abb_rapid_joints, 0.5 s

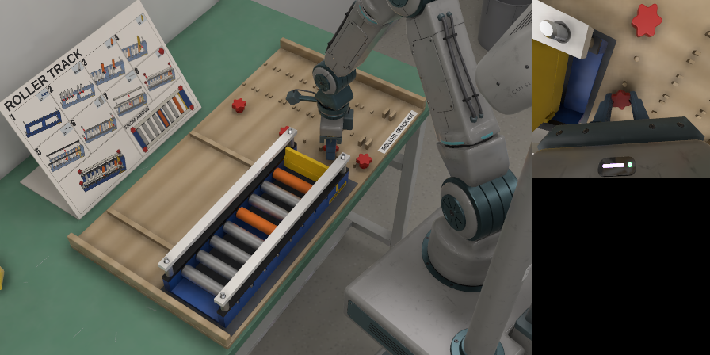R joints 18 35 10 122 -14 24 -37, 474 -70 851, 0 0 -100, 64 -77 0, 31. Torso joints 537. Base. Camera -303 790 2088, 50 -42 -76, -68 -73 -4
MoveAbsJ [17.5,34.8,9.6,122.0,-13.7,24.3,-36.9], vmax, fine, tool0;
g_MoveTo 31.4;
Set_torso [537.5];
Set_base [0.0,0.0,0.0];

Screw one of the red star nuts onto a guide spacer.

MoveAbsJ [20.3,26.3,17.2,124.2,-14.4,31.5,-47.5], vmax, fine, tool0;
g_MoveTo 1.4;
